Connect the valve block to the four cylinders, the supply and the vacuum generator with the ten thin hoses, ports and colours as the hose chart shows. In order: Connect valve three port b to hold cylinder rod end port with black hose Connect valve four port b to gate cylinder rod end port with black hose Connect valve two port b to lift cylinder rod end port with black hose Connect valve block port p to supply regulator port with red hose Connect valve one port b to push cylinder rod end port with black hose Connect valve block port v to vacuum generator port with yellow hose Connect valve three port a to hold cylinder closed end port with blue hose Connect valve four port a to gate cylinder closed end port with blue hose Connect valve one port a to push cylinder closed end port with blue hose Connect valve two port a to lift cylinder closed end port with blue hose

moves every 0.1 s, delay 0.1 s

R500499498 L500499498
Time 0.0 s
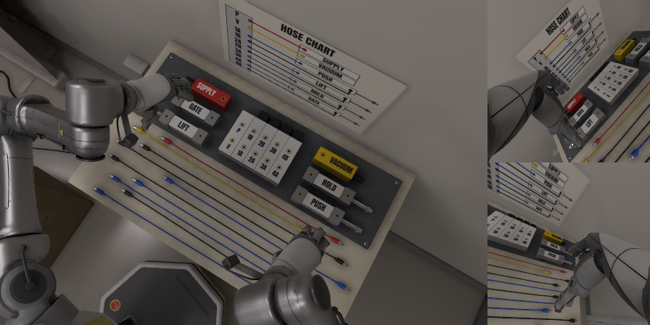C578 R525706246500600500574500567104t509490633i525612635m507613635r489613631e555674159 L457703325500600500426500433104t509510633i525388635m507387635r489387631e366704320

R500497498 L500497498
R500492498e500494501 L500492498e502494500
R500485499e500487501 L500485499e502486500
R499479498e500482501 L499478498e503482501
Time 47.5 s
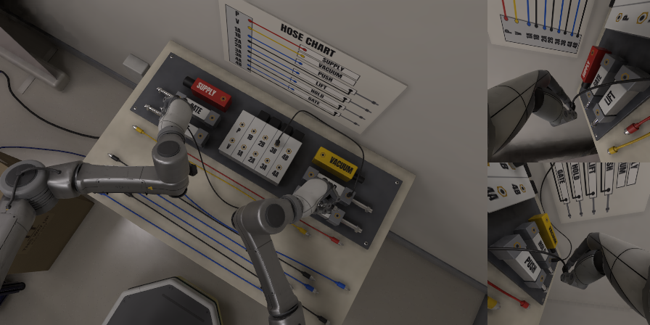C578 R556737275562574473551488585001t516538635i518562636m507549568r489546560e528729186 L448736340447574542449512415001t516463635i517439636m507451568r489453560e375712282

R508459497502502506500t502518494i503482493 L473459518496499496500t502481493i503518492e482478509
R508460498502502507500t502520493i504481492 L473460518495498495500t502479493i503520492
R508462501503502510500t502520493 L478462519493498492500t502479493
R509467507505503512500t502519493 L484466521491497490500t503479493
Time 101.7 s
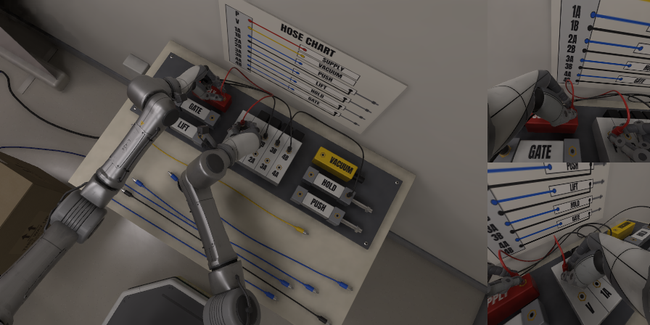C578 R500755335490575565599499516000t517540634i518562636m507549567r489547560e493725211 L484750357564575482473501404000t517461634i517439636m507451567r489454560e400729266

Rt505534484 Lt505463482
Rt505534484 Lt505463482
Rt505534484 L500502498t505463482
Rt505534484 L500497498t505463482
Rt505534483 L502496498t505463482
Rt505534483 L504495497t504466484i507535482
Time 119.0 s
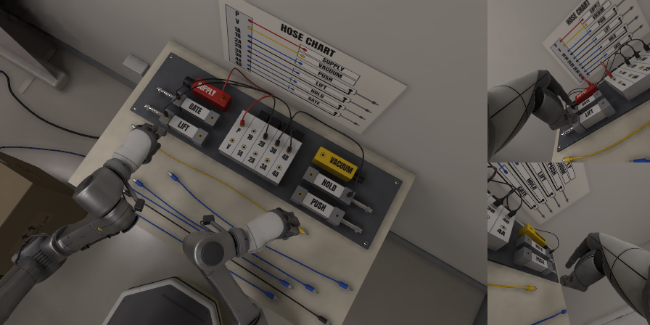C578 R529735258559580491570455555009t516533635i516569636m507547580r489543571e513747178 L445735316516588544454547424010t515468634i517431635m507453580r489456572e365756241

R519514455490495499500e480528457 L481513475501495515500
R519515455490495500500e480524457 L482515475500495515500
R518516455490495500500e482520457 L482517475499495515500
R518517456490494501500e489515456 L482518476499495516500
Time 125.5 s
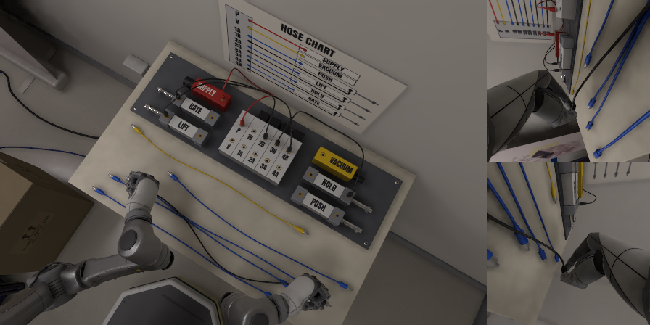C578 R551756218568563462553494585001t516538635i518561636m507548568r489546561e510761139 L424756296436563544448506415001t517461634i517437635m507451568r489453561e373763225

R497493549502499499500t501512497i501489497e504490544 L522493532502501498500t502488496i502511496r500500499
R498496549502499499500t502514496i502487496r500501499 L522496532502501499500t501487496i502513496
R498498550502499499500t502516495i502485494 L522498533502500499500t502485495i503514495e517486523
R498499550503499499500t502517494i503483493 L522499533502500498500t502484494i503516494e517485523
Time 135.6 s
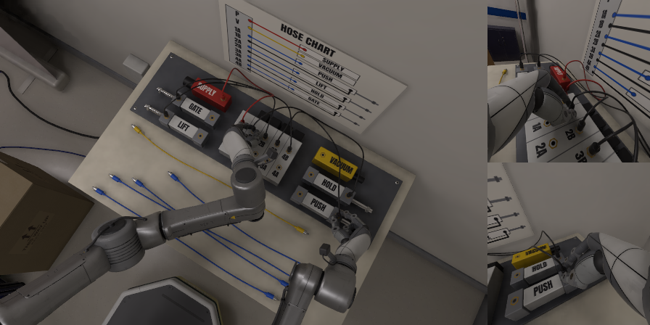C578 R565754269479575563595500532000t516538635i521560636m506549568r489546561e509756161 L507753330544574551575501434000t517460634i517437635m507452568r489453561e426727250

R500502501500500500500t504535484i504467482 Lt505472488i506528487
R499502500t504538482i506465480 Lt505469486i506531485
Rt505538482 Lt505466483i507534482
R499505500t505538482 L499505500t505467483
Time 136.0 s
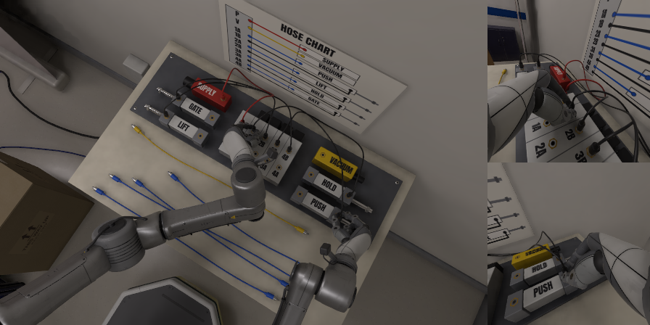C578 R566754269479575563595499532000t516538635i518560636m506549568r489546561e509756161 L507753330544574551575501434000t517459634i517437635m507452568r489453561e426727250

R499508500t505538482 L499508500t505467484
R498510500t505538482 L499510500t505468484
R499512500t505538482 L499512500t505468484
Rt505537482 Lt505468484
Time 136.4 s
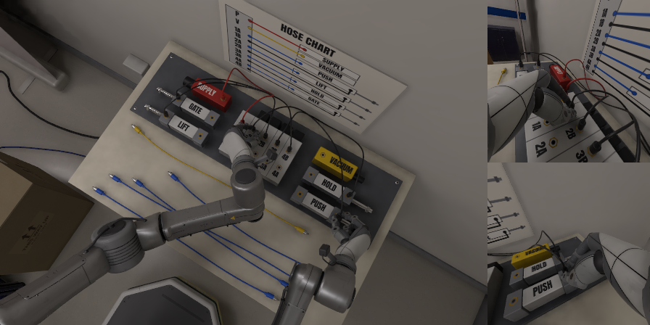C578 R566755269479574564595499532000t517538635i518560636m506549568r489546561e509756161 L507754330544574551575501434000t517459634i517437635m507452568r489453561e426727250

Rt505537482 L499507500t505468484
R499504500t505537482 L499504500t505468484
R499501500t505537482 L499500500t505468484
R499498500t505537482 L499498500t505468484
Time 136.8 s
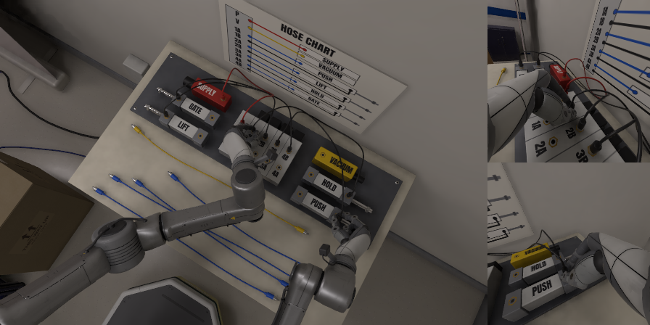C578 R566756269479574564595499532000t517538635i518560636m506549568r489546561e509756161 L507755330544574551575501434000t517459634i517437635m507452568r489453561e426727250

R498496500t505537482 L499496500t505468484
Rt505537482 Lt505467484
Rt504535484i506467482m500500499r500501499 L498496499t504474489i505529487m500500499r500500499
Rt503527489i504475488 Lt504474488
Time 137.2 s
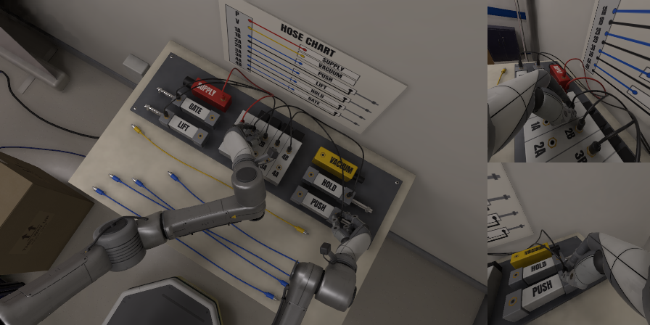C578 R566756269479575563595500532000t516538635i518560636m506549568r489546560e509756161 L507754330544575550575501434000t517459634i517437635m507452568r489453560e426728250

Rt502521493i503480492 Lt505470486i506532484
Rt502517495i502484494 Lt504476490i504526488
R498498499t501506498i501494498 L498498499t501492497i501509497
R498500499t500500499i501500500 L498500499t500501500i500499500
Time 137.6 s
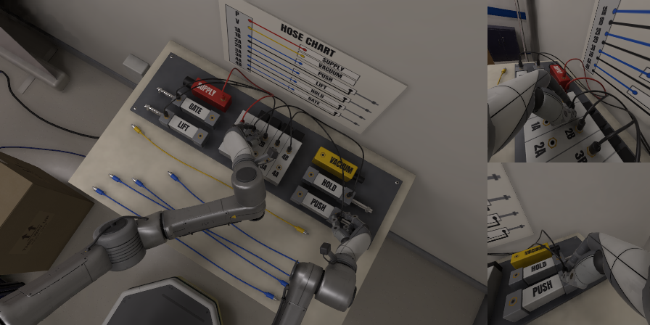C578 R566755269479575563595500532001t516538635i517561636m507549567r489547560e509756161 L507754330544575550575501434000t517459634i518437636m507452567r489453560e426728250

hold
Rt500499500i500500499 Li500499500
R499500500 Lt500501500
R499498499t500497500i500502499 L498499498t500502500i500498500
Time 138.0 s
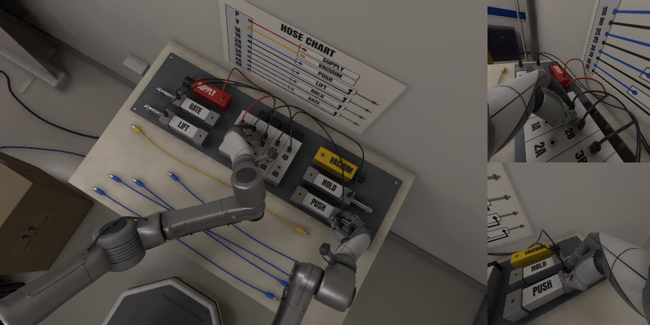C578 R566756269479575563595500532004t516536635i518563636m507549567r489547560e509756161 L507754330544574551575501434003t517462634i517434636m507452567r489453560e426728250

R501491492t499494500i499506500m500498503r500498503 L494492493t499507499i499495499m500502503r500501504
R503483486500499499500t499495500i498507500m500497505r500497507 L488483489t499506500i499495499m500501507r500503506
R498476485498497497500t500498500i499504500m500498506r500497508 L478476487499502500500t499504500i499498499m500501505r500502508
R493472488497494493500m500500508r500498507 L470474488498505501500i500501500m499500508r500501506e473514509
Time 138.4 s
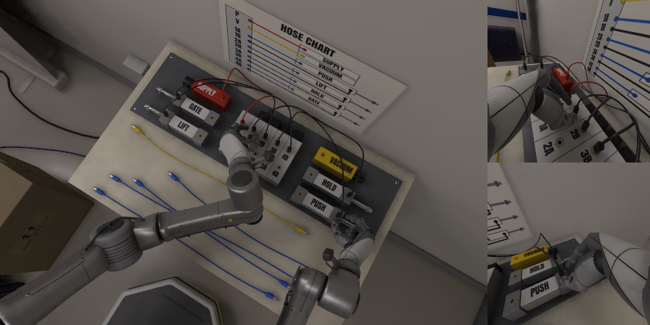C578 R567751265479575563594499533011t515531635i517569636m507546571r489544565e510756159 L504750327544574550575500434010t516467634i517430635m507453572r489456565e423730250

R490475493495491490500i500499500m500501507r500500505 L470479493498507502500r500500505e472511511
R490482497494489489500t500501500r500500503 L473484499498508503500m499500505
R491487500495488488500 L477488502497509504500
R492488500496489487500m500500502 L478490503497510504500m500499502
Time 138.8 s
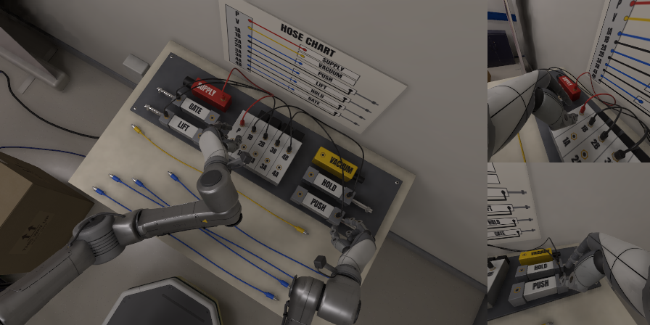C578 R563742262483582554588487546010t515532635i517569636m507547579r489544571e517754157 L492741324547577543567500426010t516468634i517431635m506454578r489456571e411736254

R491489500496490487500 L478491504497510503500
R490490501496490487500 L479491504497510503500
R490491501497490487500 L479492505497510504500
R491492501498491487500 L480493505497510504500
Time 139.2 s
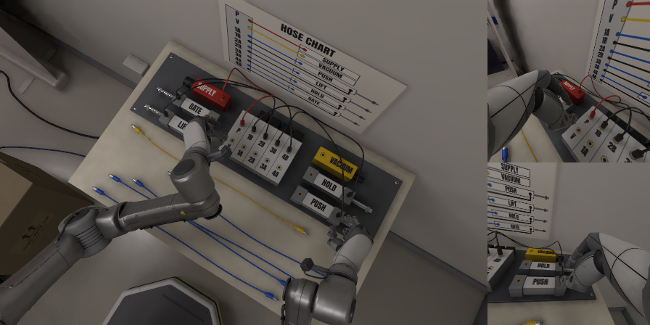C578 R560738262494589546574472562009t515532635i517569636m507547580r489543571e523751154 L482737326548582530553500415010t516468634i517431635m507453580r489456571e399737259

R491494501498492487500 L480493506498511504500e478495513
R491494500498492487500 L480494506498511505500
R490494501499493487500 L478494506497511506500
R489495501499494487500e507497495 L478495506497512506500
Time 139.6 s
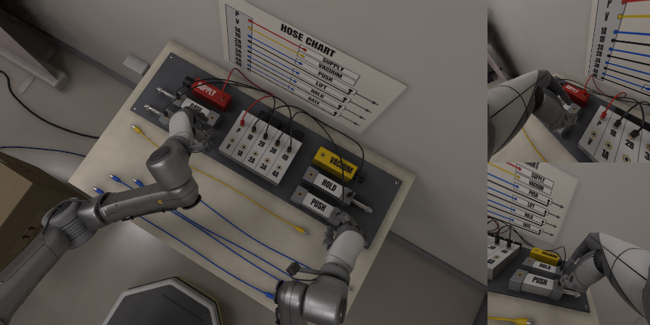C578 R557735263507590544559461571009t515532635i517569636m507547580r489543571e526749151 L474735328546587519538500407010t516468634i517431635m507453580r489456571e389736264

R489496501498495486500e506497496 L477495506498513506500
R489496500498496487500 L476496506498514507500
R488497500497499488500 L474497506498515509500
R488499500495501489500 L474498505498515510500
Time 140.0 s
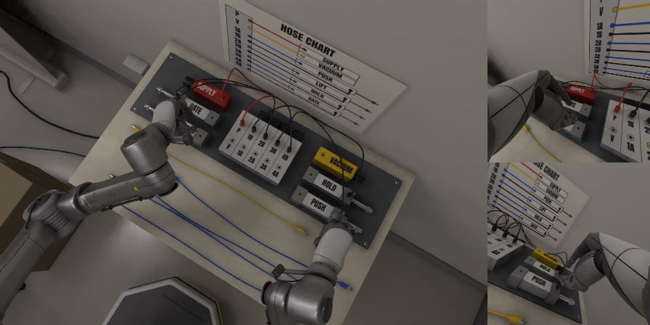C578 R553734263521588542547453575009t515532635i517569636m507547580r489543571e527749149 L465734330540591509520501402010t516468634i517431635m507453580r489456571e381734267

R488501500494502490500 L475499503499515511500
R489502500494503491500 L476500502499514511500
R490503500494503492500 L478501502500513512500e478486510
R490504500494503493500 L479503502501513512500
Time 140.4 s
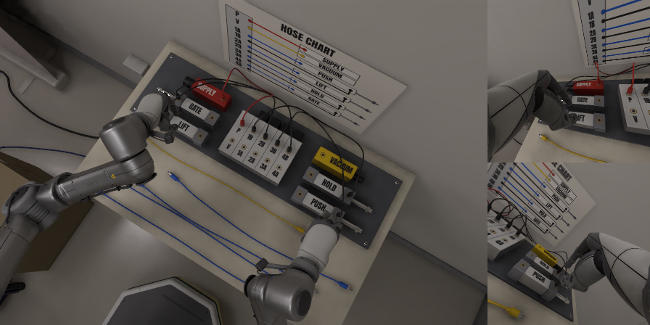C578 R549735263537587532543454578009t515532635i517569636m507547580r489543571e526749153 L452735332522598500496501400010t516468634i517431635m507453580r489456571e368728273

R491506499494503493500 L480505501502513512500
R491507499493503494500 L481506500503513513500
R491507500493503494500 L482506500504512513500
R492508500492503494500 L483508500504512513500
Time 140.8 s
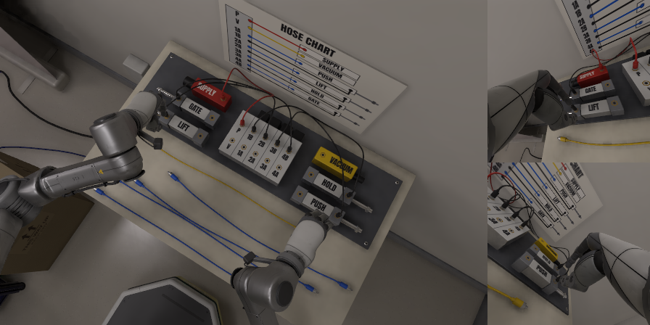C578 R546738263546586522542457580009t515532635i517569636m507547580r489543571e524749156 L444738333505600502478503403010t516468634i517431635m507453580r489456571e362724275

R492509500492502495500 L484509499505511513500
R493509500492502496500 L484510499506511512500
R493510500492502496500 L485511498507511512500
R493512500492502496500 L485511498507510512500
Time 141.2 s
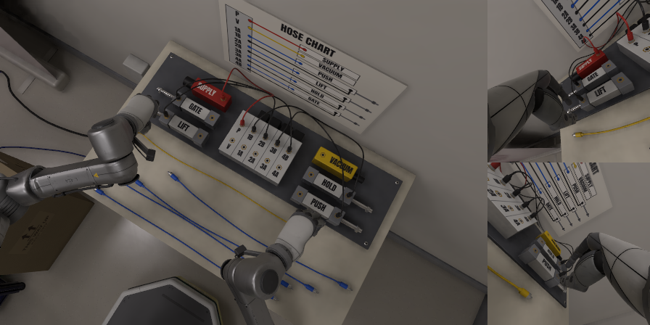C578 R543742263553584510542463583009t515532635i517569636m507547580r489543571e522749160 L436742333487598511461505408010t516468634i517431635m507453580r489456571e354722275

R494512500491502496500 L485512498508510512500
R494512500491501497500 L486513498509510512500
R494513500490501498500 L486514498509509512500
R494515500490502498500 L487514498509509511500
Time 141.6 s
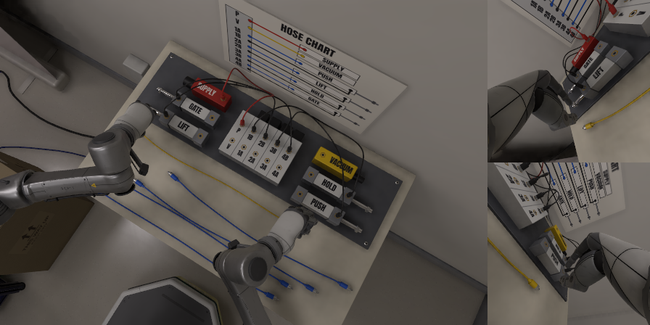C578 R540749263558581496542474587009t515532635i517569636m507547580r489543571e520749166 L428749334470591529444508417010t516468634i517431635m507453580r489456571e346721274

R495515500490501498500e498496512 L487515498510509510500
R495514500490501498500e499496512 L487516497510509510500
R496512500491501499500 L490514497509507508500
R497509500493500500500 L492511498507505506500e492500497
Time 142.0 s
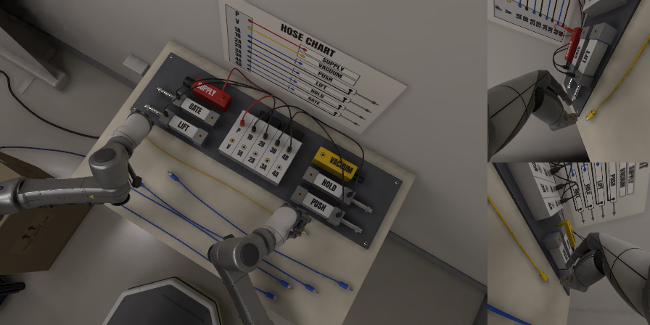C578 R538755263560578483543486589009t515532635i517569636m507547580r489543571e518748170 L423755334462580546433510426010t516468634i517431635m507453580r489456571e339722271

R499504499 L496505499504503504500
R500501499499500500500
L500499498
hold
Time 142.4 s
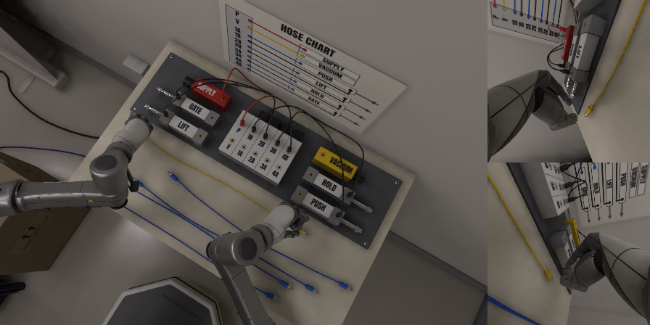C578 R537757263561577480543489590009t515532635i517569636m507547580r489543571e518747171 L421757334460577550431510429010t516468634i517431635m507453580r489456571e338721271

hold
hold
R501500498 L501498499
R502501498 L502499498
R501500498 L502499498
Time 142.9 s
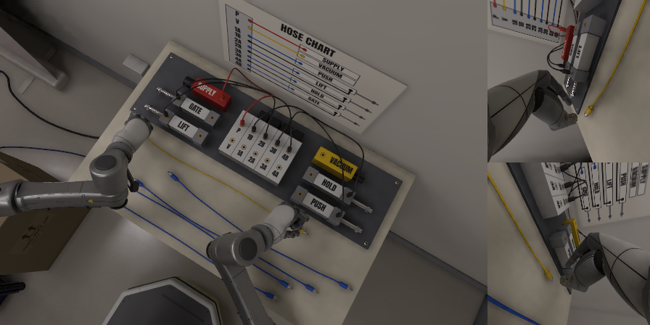C578 R538757263560577480543489590009t515532635i517569636m507547580r489543571e518748171 L422757334460577550431510429010t516468634i517431635m507453580r489456571e338721271

hold
hold
hold
R503503498497502498500t500501500i500499500 L499503501501499503500t501498500i500502500
R506508497494505496500t500506499i500495499m500500499r500500499 L498508504502498507500
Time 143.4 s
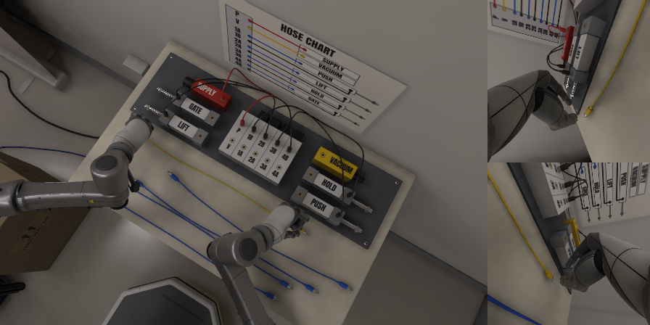C578 R538757263561577479544490589009t515532635i517569636m507547580r489543571e518748171 L422757334460577550431510428010t516468634i517431635m507453580r489456571e338721271

R507515497492505494500t501502500i500499500m500501500r500500501 L498514504504497510500t500494499i500506499m500500498r500500498
R505520498492505492500t500502499i500498499r500500501 L499520503505497511500t500499500i500501500m500500501r500501501
R502520499494503492500t500505499i500495499m500500499r500500499 L500520500506498509500t500499500i500501500m500500501
R500517499496501493500t500499500i500499500m500500501r500500499 L501517498505500506500t500496499i501505499m500500499r500500499
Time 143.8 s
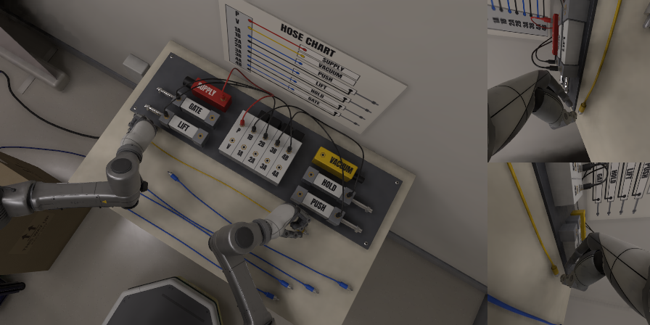C578 R540764262566567466550495587005t516536634i517566635m507547580r489543572e516747174 L421764336447567552433504426004t516464634i517435635m507453580r489457571e344724271

R500514498498500496500i500501501m500500501r500501500 L500514498503500503500t500502500i500499500m500501500r500499500
R500511498m500500501r500500501 L499511498t500498500i500502500m500500499
R500506499 L500505498t499502501i499497501m500500501r500500501
L500502499t499500500i500501500
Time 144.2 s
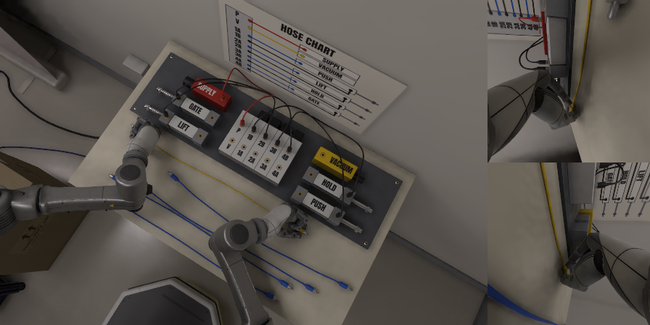C578 R541769261569562464550495587005t516535634i517566636m507547581r489544571e515748174 L420769336444563554433505426003t516463633i517436635m507453579r489456571e347728269

Lt500496499i501506498m500500498r500500498
Li501505498m500500496r500500497
Rt500501501i500498500 Lt500495499i500505499r500500497
R500502499t500504500i500495500 L500501499t501489497i501508497m500500497r500500497
